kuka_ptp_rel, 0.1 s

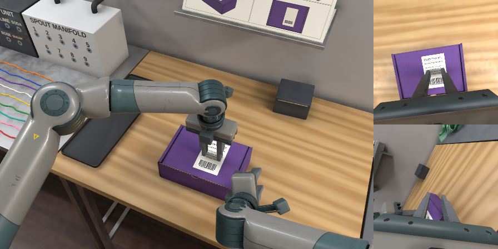R joints 123 41 -115 135 -133 75 -8, 641 -172 1008, 83 3 -56, -51 -38 -78, 36. L joints 114 6 -111 71 112 -78 61, 708 -19 955, 14 1 -99, 2 -100 0, 36. Torso joints 564. Base. Camera 111 -246 1785, 60 31 -74, 44 -90 -2

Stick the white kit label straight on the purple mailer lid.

R: PTP_REL {A1 0.02, A2 0.13, A3 -0.09, A4 -0.31, A5 0.22, A6 -0.23, A7 -0.72}
L: PTP_REL {A1 -0.39, A2 0.11, A3 -0.30, A4 0.74, A5 -0.40, A6 0.67, A7 0.58}
